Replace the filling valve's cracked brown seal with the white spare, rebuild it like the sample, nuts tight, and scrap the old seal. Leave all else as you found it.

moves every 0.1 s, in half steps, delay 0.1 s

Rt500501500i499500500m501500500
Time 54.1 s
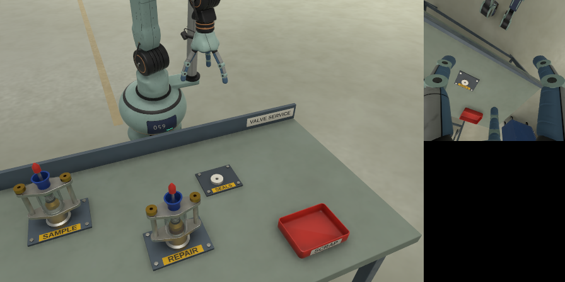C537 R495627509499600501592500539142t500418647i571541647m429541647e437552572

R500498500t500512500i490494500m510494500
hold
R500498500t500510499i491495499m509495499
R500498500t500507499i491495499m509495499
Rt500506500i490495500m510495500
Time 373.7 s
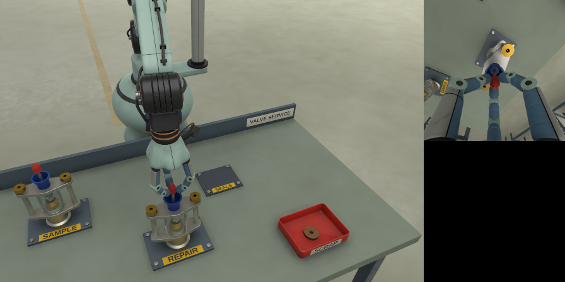C537 R476642386500600500537500407017t500484646i516508646m486507646e460546465

Rt500494501i503503501
Rt500497501
hold
hold
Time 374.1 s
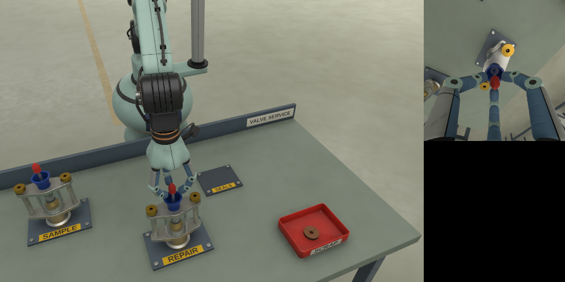C537 R476642386500600500537500407030t500477646i520512646m480511646e460546465

R500476500t500495500i504502500m496503500
R500450500t500493500i506503500m495504500
R499436504t500493500i506503500m494504500
R497436510t500495500i505503500m495503500
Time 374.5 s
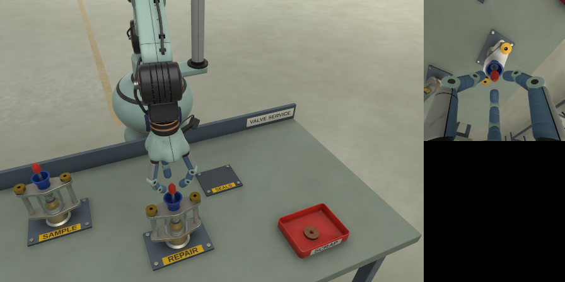C537 R476635386500600500537500407040t500472646i524514646m476514646e460544466

R496440524t500496500i504503500m496502500
R491450539t500495500i505503500m495502500
R490458551
R489464555
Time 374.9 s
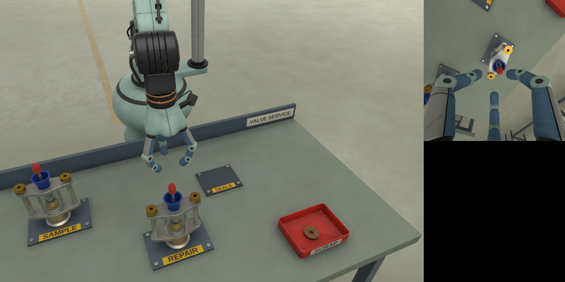C537 R475622392500600500537500407052t500466647i529517646m471517646e459537473

R488470553
R489474547
R495486528
hold
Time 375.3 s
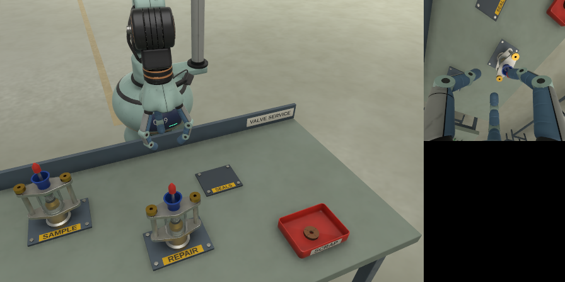C537 R473616403500600500537500407055t500464647i531518646m469517646e456528484

R501500498
hold
hold
hold
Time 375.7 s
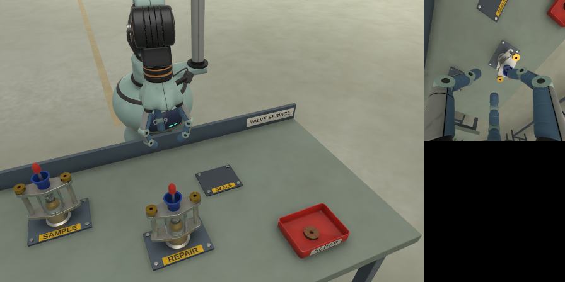C537 R473616403500600500537500407055t500464647i531518646m469517646e456527485

hold
hold
hold
hold
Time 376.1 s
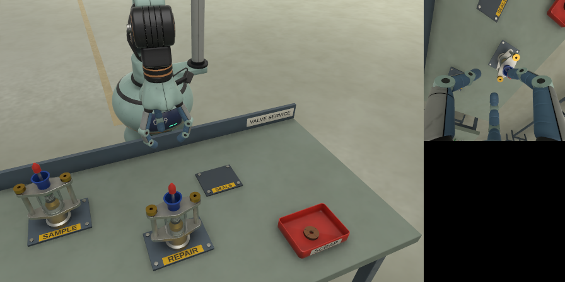C537 R473616403500600500537500407055t500464647i531518646m469517646e456527484

hold
hold
hold
hold
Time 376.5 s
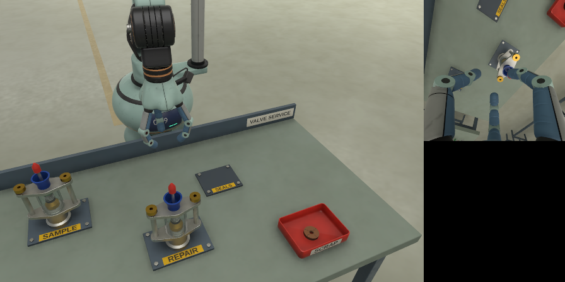C537 R473616403500600500537500407055t500464647i531518646m469517646e456527484

done
